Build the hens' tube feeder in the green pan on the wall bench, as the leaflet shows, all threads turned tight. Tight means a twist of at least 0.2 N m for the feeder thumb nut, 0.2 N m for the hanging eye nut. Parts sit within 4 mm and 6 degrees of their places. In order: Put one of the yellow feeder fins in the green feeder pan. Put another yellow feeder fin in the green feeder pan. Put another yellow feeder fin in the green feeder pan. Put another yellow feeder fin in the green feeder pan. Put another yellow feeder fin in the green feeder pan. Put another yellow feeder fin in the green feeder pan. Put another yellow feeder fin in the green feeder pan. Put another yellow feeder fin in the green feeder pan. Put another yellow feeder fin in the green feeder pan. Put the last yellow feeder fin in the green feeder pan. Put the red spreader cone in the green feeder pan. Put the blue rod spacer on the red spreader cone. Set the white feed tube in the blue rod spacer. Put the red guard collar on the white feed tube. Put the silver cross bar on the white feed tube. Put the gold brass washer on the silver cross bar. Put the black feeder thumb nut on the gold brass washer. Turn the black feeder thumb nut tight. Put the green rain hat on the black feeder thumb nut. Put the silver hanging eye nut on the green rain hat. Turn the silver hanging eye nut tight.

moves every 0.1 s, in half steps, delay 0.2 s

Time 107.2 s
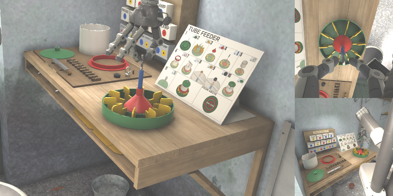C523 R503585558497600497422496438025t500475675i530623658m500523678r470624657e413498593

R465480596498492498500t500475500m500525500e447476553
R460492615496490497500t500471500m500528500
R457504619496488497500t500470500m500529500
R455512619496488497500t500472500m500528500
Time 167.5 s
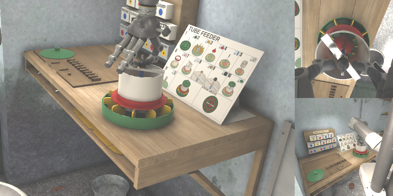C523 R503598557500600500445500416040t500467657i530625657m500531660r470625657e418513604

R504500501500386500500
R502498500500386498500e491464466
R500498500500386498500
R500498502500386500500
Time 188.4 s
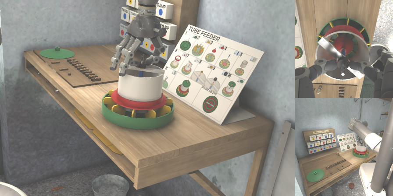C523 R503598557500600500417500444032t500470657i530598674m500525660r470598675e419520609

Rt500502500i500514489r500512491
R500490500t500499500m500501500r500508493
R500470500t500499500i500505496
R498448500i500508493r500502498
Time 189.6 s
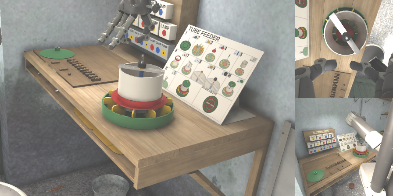C523 R490583575500600500431500428027t500472657i530620661m500523658r470622660e399505621

R426528602499464504500t500500501i500505496r500505496
R428530602499464504500i500505496r500503497e419494542
R428532602498462502500r500505496
R428536602498460502500r500502498
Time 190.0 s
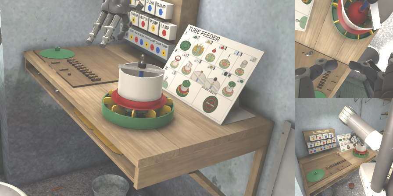C523 R473589598500600499453499412028t500473658i530622659m500524660r470622659e379502632

R428540600498460502500
R430540599500462502500
R430538600500464502500i500502498
R430538600500468500500e430514522
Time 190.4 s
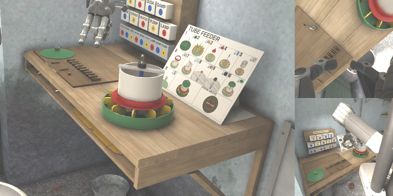C523 R457597621500600497482497402030t500472658i530623658m500525660r470625657e361502638

R430538600500470500500
R430536602500470500500
R430534600500470500500
R430534600500472502500
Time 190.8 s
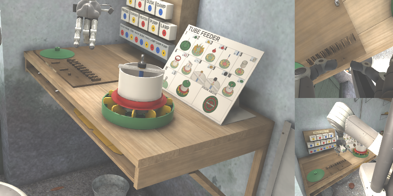C523 R441606644501600496508496400030t500472658i530623659m500525660r470625657e345505642

R430534602500472502500
R430536602500470500500e450528512
R428536600500472500500e453532513
R428534600500472500500e462530512
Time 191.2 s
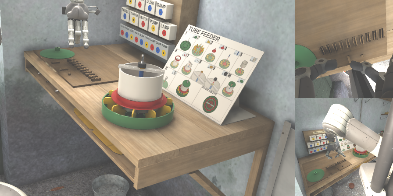C523 R425614667501600495530495405030t500472658i530623659m500526660r470625657e334510645

R432534601502472500500e474520508
R432536599502472500500e500498498
R435534595502474500500e521482493
R445526579502478500500e527484496
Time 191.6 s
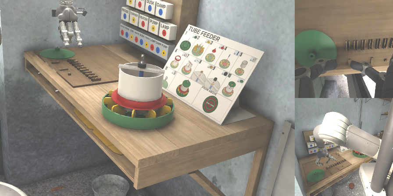C523 R409622689502600495550494414030t500472658i530623659m500526660r470625657e329514647

R461520555502484500500e518496501
R479512531502492500500e506504501
R492504511e500502500
Re500498500
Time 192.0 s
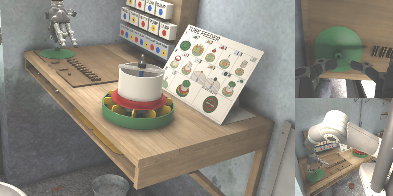C523 R398628705503600495563494422030t500472658i530623659m500526660r470625657e333514647

hold
hold
hold
hold
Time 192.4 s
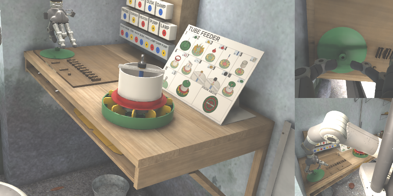C523 R398628706503600496563495423030t500472658i530623659m500526660r470625657e333514647

R502498500
hold
R502500500
hold
hold
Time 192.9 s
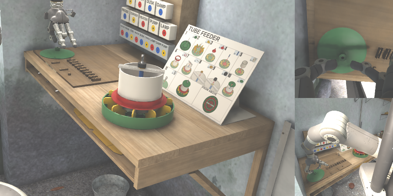C523 R398628706503600496563495423030t500472658i530623659m500526660r470625657e333514647

R500518498
R500536498500498498500
R500538500
R500530500500500500500t500504500i500502498m500496500
R500518500t500505500m500495500
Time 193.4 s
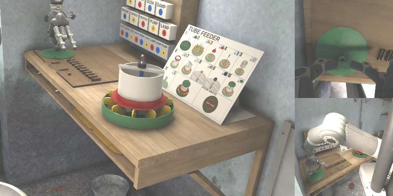C523 R398633706504600496564495423030t500472658i530623659m500526660r470625657e333517649

R500506500t500505500
Rt500504500m500495500
R500500498t500499500m500495500
Rt500501499i500502498m500495498r500498502
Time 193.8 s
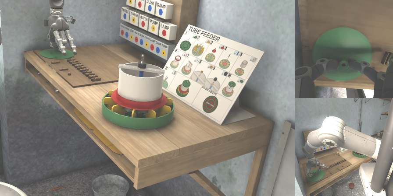C523 R398636706503600496563495423022t500476658i530622660m500521660r470625657e334518649

Rt500504497i500498501m500491495r500493506
Rt500508496i500494505m500488493
Ri500492506r500493506
R500492500t500509496i500494505m500487494r500492506
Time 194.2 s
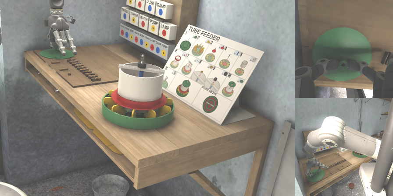C523 R398637706503600496563495423019t500477657i530617664m500518659r470620661e334518649

R500478500i500495503r500492506
R508458487500496500500i500498501r500492506
R524440465500490500500i500498501r500492505
R543432442500484500500i500494503r500492505
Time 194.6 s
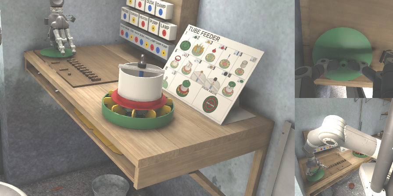C523 R399632705503600496564495424018t500477657i530609669m500518659r470612667e334515648

R561434420500478500500
R569440407500472500500i500494504r500494503
R572444402498470500500i500493503
R574448400498472500500e542446454
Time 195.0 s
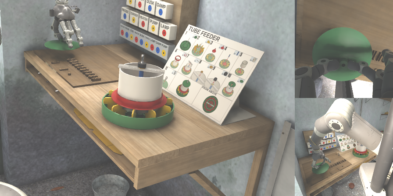C523 R411618689504600498576495436018t500477657i530603672m500518659r470604672e340499638

R574452402498472502500i500498501r500496502e543452454
R574454400498470502500i500496501r500496502e548454451
R574454400498470500500
R574454400498468500500
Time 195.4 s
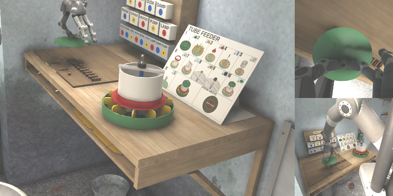C523 R428607666504600498589495455018t500477657i530599675m500518659r470599675e350487627

R574454400498466500500r500497501
R574454400500464500500
R572454400500462500500
R572452402498456500500
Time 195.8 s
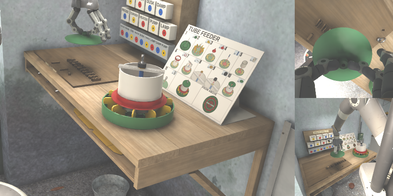C523 R445596644505600500598495480018t500477657i530594676m500518659r470595676e361478613

R572450402498450500500e538484451
R572452402498444500500
R570452403500436500500
R567456405500432500500
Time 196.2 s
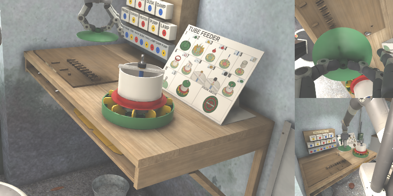C523 R461586622505600501598495518018t500477657i530594676m500518659r470594676e370474601

R565466407500432498500
R563474406498432498500
R563482406498432500500
R563490405500434500500e559520471
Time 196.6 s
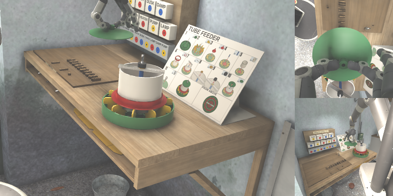C523 R475578601504600504575494566018t500477657i530594676m500518659r470594676e380473590

R566498403500434500500e561524469
R564502401500434500500e567528462
R564506397500432498500e568532456
R566508397500432498500
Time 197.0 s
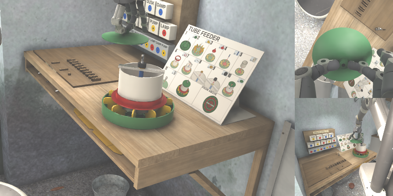C523 R490577579501600505533495594018t500477657i530594676m500518659r470594676e395479583

R558508412498442498500
R542508436498456498500
R522512465500474498500
R508520487
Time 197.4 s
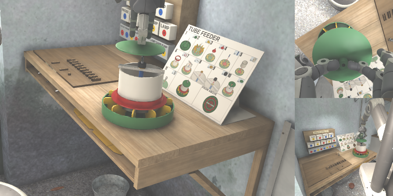C523 R502579560499600505489495599018t500477657i530594676m500518659r470594676e408487573

R500518498
R500508500498500500500
hold
hold
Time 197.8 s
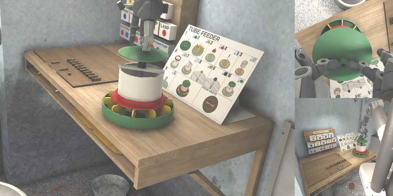C523 R503582558499600505485495599018t500477657i530594676m500518659r470594676e410488572

R498500500
hold
R500500500
R500506500
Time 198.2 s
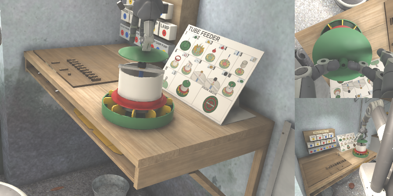C523 R503582558499600505485495599018t500477657i530594676m500518659r470594676e410488572

R498514498
R498516498
R500514500
R500514500
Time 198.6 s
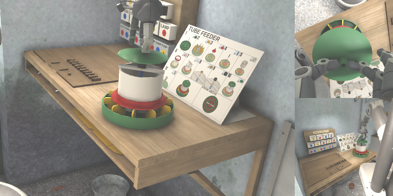C523 R503585558499600505485495599018t500477657i530594676m500518659r470594676e410489572

R500512500
R498506500
hold
R500498500
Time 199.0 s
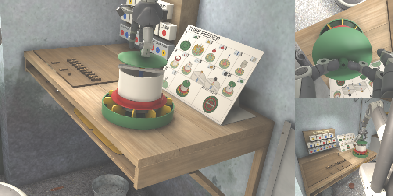C523 R503587558499600505485495599018t500477657i530594676m500518659r470594676e411489572

hold
R500502500
R500516500
R500528500
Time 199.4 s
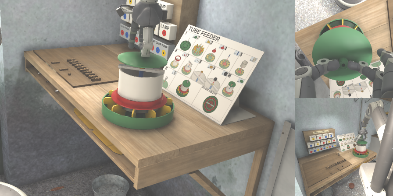C523 R503587558499600505485495599018t500477657i530594676m500518659r470594676e411489572

R500528500
R500520500t500506498m500490496
R500510500t500502499m500497499
R500504498t500499500m500501500
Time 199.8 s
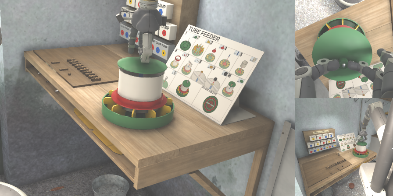C523 R503593558499600505485495599018t500477657i530594676m500518659r470594676e412491572

Rt500498500m500502500
Rt500496500m500503500
Rt500495500i500502499m500504499r500502499
Rt500494500i500516492m500507500r500515492
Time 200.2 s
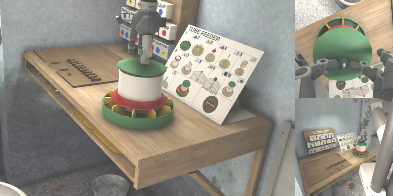C523 R503593558499600505485495599022t500475657i530594676m500521660r470594676e412491572

Rt500496500i500520489r500520489
Rm500504501r500522486
R498502502i500516488r500516489
Ri500511492r500511491
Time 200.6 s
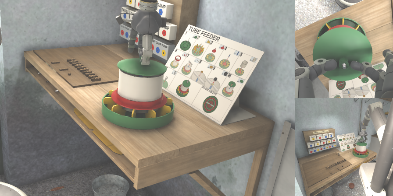C523 R503594558499600505485495599033t500471657i530611667m500527660r470612667e412491572

Rt500500501r500507494
Ri500505496
Rr500505496
Ri500502498
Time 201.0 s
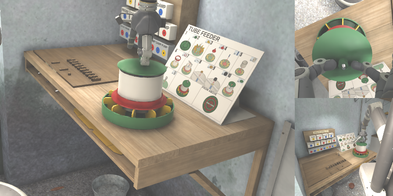C523 R503594558499600505485495599034t500470658i530623659m500528660r470620661e412491572

R500486500
R500468500r500501499
R499454506
R498448516t500501500m500499500e488490510
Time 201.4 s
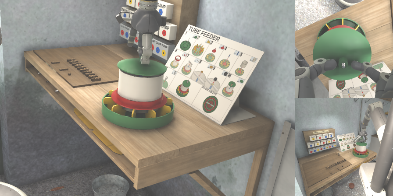C523 R503590558499600505485495599034t500470658i530624657m500528660r470625657e411490572

R497460546t500502499i500499501m500497499r500499501e486490522
R493484584t500503499i500496504m500494498r500496503e487494534
R489510608500498502500t500501499i500500501m500498499r500499500e489498543
R486532615t500500501i500501499m500501500r500501499e491504547
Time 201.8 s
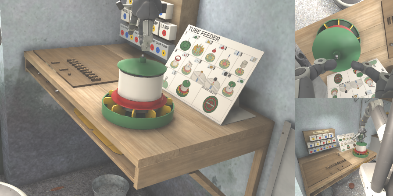C523 R502582568500600505485495599031t500472658i530624658m500525659r470624658e408487576

R484546615m500502501e493508547
R483552613i500502498e495512548
R483554611i500503497e499516548
R483558611t500500499e499520548
